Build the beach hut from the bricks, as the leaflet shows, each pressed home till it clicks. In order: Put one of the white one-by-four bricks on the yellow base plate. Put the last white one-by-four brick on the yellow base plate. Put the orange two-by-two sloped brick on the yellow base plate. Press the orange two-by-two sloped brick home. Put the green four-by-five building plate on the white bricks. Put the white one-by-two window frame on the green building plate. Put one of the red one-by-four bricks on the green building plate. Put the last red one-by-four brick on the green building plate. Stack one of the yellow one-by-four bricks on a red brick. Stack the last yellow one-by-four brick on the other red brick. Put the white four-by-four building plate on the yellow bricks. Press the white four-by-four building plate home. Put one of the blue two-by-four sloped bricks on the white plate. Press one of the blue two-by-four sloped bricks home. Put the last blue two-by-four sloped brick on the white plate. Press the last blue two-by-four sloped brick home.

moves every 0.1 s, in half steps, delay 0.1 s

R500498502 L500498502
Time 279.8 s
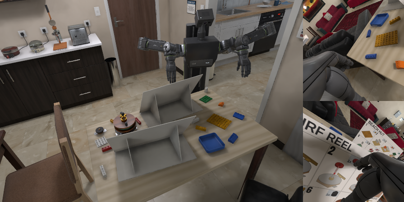C535 R523642517500600500500500400081t513490603i518589604m503590605r489590602l476588586e475606599 L639646529500600500500500600080t513510603i518411604m503410605r489410602l476412586e703597594

Lm500501500
Li498500500m500516499r500509501l500502501
Li497500500m500537488r500536496l502520506
Li496500500m501548468r502554473l505545497
Li497500500m502536463r502545457l506552474
Lm501517472r502522461l504534460
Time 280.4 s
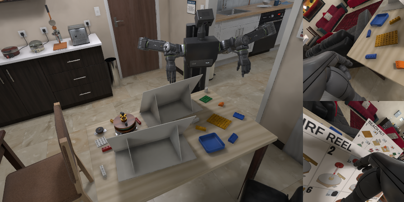C535 R523642517500600500500500400081t513490603i518589604m503590605r489590602l476588586e475606599 L639646529500600500500500600065t513510603i514411604m504455585r490456589l479445589e703597594

Li499500500m501504488
Lm500501494l500500487
Lm500500496r500500498l501500498
R500496502 L500496502m500500497r500500498l500500498
R500486502e500486498 L500486502l500500498e500488498
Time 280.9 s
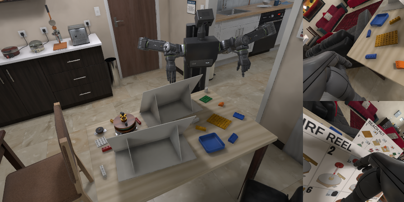C535 R523642517500600500500500400081t513490603i518589604m503590605r489590602l476588586e475606599 L639646529500600500500500600060t513511603i513411604m505463563r491467558l482468553e703597594

R502472502e500472498 L502472502e500474498
R502456502e500456498 L502456502r500499499l500500499e500456498
R502444504e502446498 L502444504e500448500
R500432502e502442500 L500432502e498442500
R500434502e502442498 L500436502e498444500
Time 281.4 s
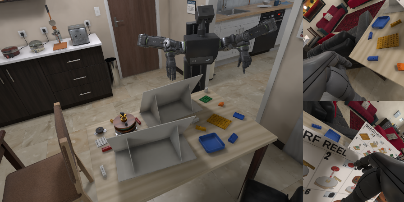C535 R523632517500600500500500400081t513490603i518589604m503590605r489590602l476588586e475597599 L639637529500600500500500600060t513511603i513411604m505463563r492467556l482467550e703589594

R500440502e502446498 L500442502e498444498
R500444502e502446498 L500444502e498446498
R500448502e500448498 L500448502e498448498
R500448502e502448498 L500448502e500448498
R500448502e500448498 L500450504e500448498
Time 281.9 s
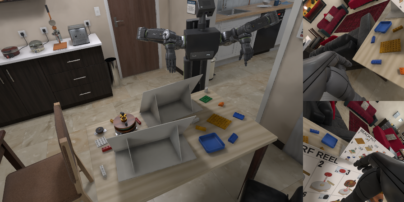C535 R523621517500600500500500400081t513490603i518589604m503590605r489590602l476588586e475588598 L639626529500600500500500600060t513511603i513411604m505463563r492467556l482467550e703579595

R502446502e502446498 L500446502e500446498
R502444502e502446498 L500444502e500446498
R502446504e502446498 L500446502e498446498
R500446502e502446500 L500446502e500448500
R500450502e500450500 L500450502e500450498
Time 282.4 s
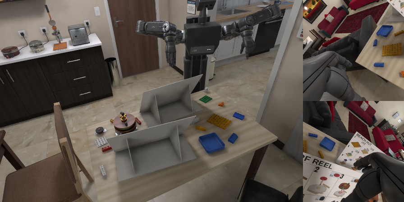C535 R523610517500600500500500400081t513490603i518589604m503590605r489590602l476588586e475576598 L639614529500600500500500600060t513511603i513411604m505463563r492467556l482467550e703568594

R500454502e500452498 L502454502e500452498
R500466502e498458498 L502466502e500458496
R500480502 Le500472496
hold
L500498502
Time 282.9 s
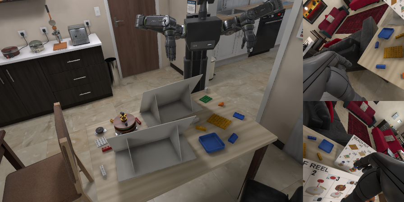C535 R523602517500600500500500400081t513490603i518589604m503590605r489590602l476588586e475566598 L639607529500600500500500600060t513511603i513411604m505463563r492467556l482467550e703558594

hold
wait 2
B500498501
B499493505
B498485512
B498476519
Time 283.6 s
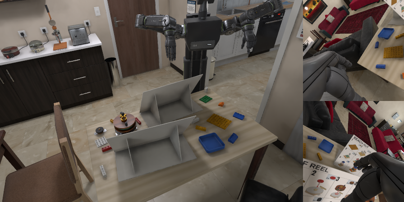C535 R523602516500600500501500400081t513490603i518589604m503590605r489590602l476588586e474566598 L639607529500600500499500600060t513511603i513411604m505463563r492467556l482467550e702558595

B498467525
B497459531
B496452537
B496446542
B496440546
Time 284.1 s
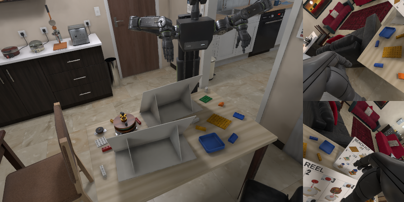C535 R517602511500600500512500401081t513490603i518589604m503590605r489590602l476588586e458566585 L631607536500600500488500599060t513511603i513411604m505463563r492467556l482467550e684558610

L498498502 B496436549
B496433551
B496431552
R498500502 B496430553
B496430553
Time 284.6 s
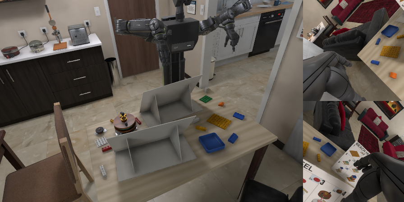C535 R510602501500600500527500404081t513490603i518589604m503590605r489590602l476588586e441566567 L617607544500600500473500596060t513511603i513411604m505463563r492467556l482467550e661558625

B496432552
B496435550
B496439547
B496443544
B497449539
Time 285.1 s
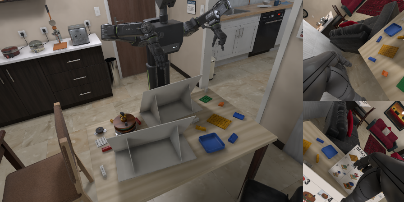C535 R502602489500600500544500410081t513490603i518589604m503590605r489590602l476588586e423566541 L601607551500600500456500590060t513511603i513411604m505463563r492467556l482467550e630558638

B497457533
B497465527
B497472521
B498481515
B499490508
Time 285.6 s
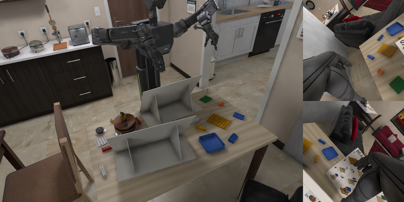C535 R499602481500600500554500416081t513490603i518589604m503590605r489590602l476588586e415566524 L590607553500600500446500584060t513511603i513411604m505463563r492467556l482467550e609558643

B502496503
B509494501
B518489503
B528483505
B536478507
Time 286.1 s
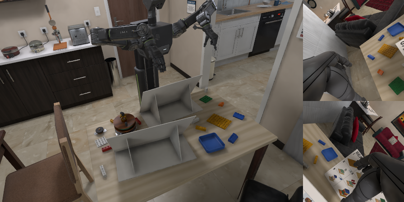C535 R501602476500600500556500417081t513490603i518589604m503590605r489590602l476588586e415566513 L590607550500600500444500583060t513511603i513411604m505463563r492467556l482467550e607558637

B543473508
B549469509
B554466509
B557465510
B559464511
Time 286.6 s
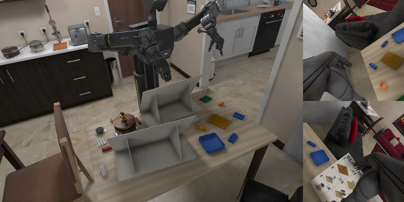C535 R506602447500600500558500419081t513490603i518589604m503590605r489590602l476588586e420566481 L593607524500600500442500581060t513511603i513411604m505463563r492467556l482467550e607558611

B559464511
B557464510
B554467510
B549470509
B543473508
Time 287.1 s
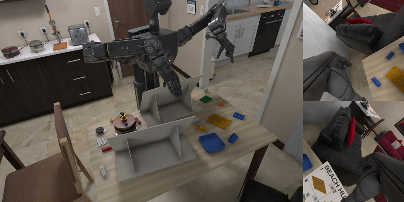C535 R513602416500600500561500421081t513490603i518589604m503590605r489590602l476588586e425566452 L598607496500600500439500579060t513511603i513411604m505463563r492467556l482467550e609558587

B536477506
B527483505
B518489503
B509495502
hold
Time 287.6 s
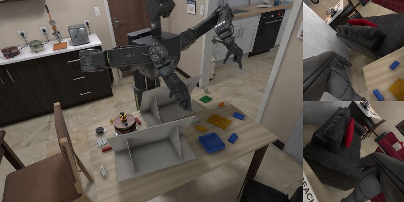C535 R518603396500600500563500422081t513490603i518589604m503590605r489590602l476588586e429566431 L601607478500600500437500578060t513511603i513411604m505463563r492467556l482467550e610558570

hold
hold
hold
hold
hold
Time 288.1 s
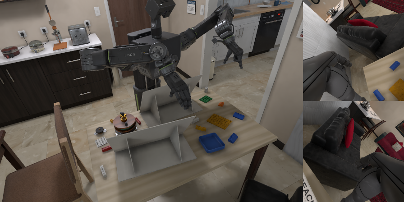C535 R519602397500600500563500422081t513490603i518589604m503590605r489590602l476588586e430566430 L601607479500600500437500578060t513511603i513411604m505463563r492467556l482467550e610558569

hold
hold
L488516494500512500500t500496501i500504501
L478536482500524500500t500494502i500506502r500500499
L466556470500536500500t500481504i500519504m500500498r500500498l501499498
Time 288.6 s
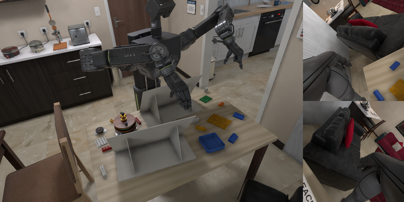C535 R519602397500600500563500422081t513490603i518589604m503590605r489590602l476588586e430566430 L600608478500600500440500580057t513509604i513413605m505463563r492467556l482467550e611558568

L460566464500542500500t500498500i500501500m501500500r500500499l501500500
L456570462498546500500m500500501
L454572462498546500500m500500501r500500501l500500501e514520454
L454572464498548500500e512522452
L454574464498548500500t500502500e510522446
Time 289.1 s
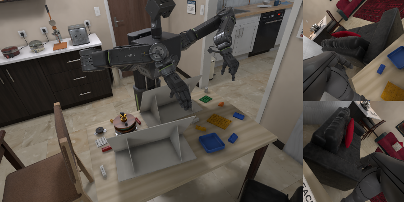C535 R519602396500600500563500422081t513490603i518589604m503590605r489590602l476588586e430566430 L593621471500600501464500593051t513504605i513417605m505463563r492467555l482467550e613562561

L454574464500548502500
L454574466500548502500
L454572470498548502500
L452574476498548500500
L452574484498546500500
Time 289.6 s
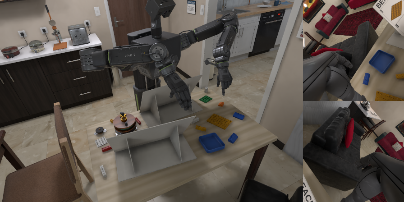C535 R519602396500600500563500422081t513490603i518589604m503590605r489590602l476588586e430566430 L583637463500600501499499600054t513506605i513416605m505463563r492467556l482467550e615568549

L450574492498548500500
L450572500498548502500e508552466
L448572506498548502500
L448572514498546500500
L446572520498546500500e500548466
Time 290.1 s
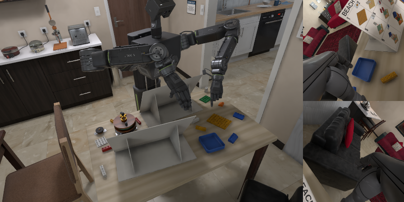C535 R519602396500600500563500422081t513490603i518589604m503590605r489590602l476588586e430566430 L571655461500600500538500593054t513506605i513416605m505463563r492467556l482467550e616579539

L446572524500546500500e502554472
L444574526500548500500
L446574528500548500500
L446574528500548500500e494562468
L446572528500546502500
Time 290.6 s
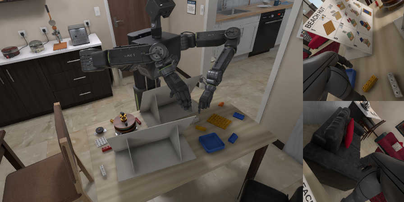C535 R519602396500600500563500422081t513490603i518589604m503590605r489590602l476588586e430566430 L561669465501600500565499576054t513506605i513416605m505463563r492467556l482467550e616587533

L446570528500546502500
L452560524498540502500
L462550520498532500500
L476530512500520500500
hold
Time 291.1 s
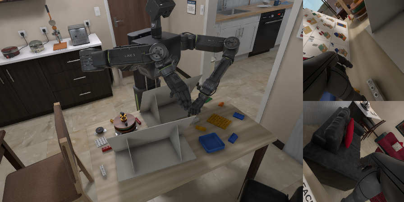C535 R519602396500600500563500422081t513490603i518589604m503590605r489590602l476588586e430566430 L550684471500600500586500551054t513506605i513416605m505463563r492467556l482467550e613601526

L496502504500502500500
hold
L500498504
L502500504
L510512508500498500500
